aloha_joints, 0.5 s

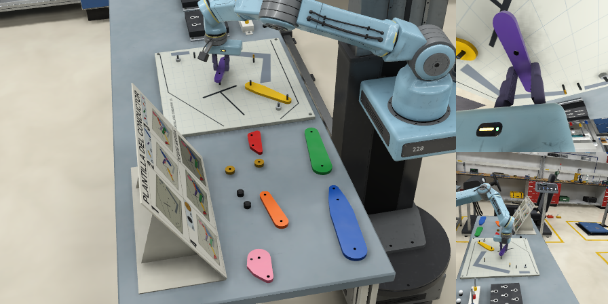R joints 95 66 -57 79 36 77 19, -279 -511 59, 0 -1 -100, -35 -94 1, 24. Torso joints 514. Base. Camera 1344 -707 1061, -76 10 -64, 17 98 -5
[1.660, 1.158, -0.989, 1.386, 0.637, 1.338, 0.325, 0.34, 0.514, 0.000, 0.000, 0.000]

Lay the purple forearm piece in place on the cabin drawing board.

[1.663, 1.178, -0.987, 1.376, 0.639, 1.338, 0.339, 0.00, 0.514, 0.000, 0.000, 0.000]
